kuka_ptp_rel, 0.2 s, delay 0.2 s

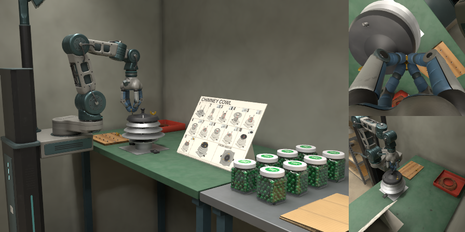R joints 70 -71 -20 127 0 73 -85, 343 -152 202, 0 0 -100, 7 100 0, 9, tips 0 -15 157, 13 0 157, 0 14 157, -15 0 157. Torso joints 582. Base. Camera -610 -1707 437, 61 78 -15, 78 -62 -1

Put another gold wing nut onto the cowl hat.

PTP_REL {A1 -0.01, A2 0.01, A3 0.17, A4 0.41, A5 0.02, A6 -0.57, A7 -0.02}
GRIP(0.0)
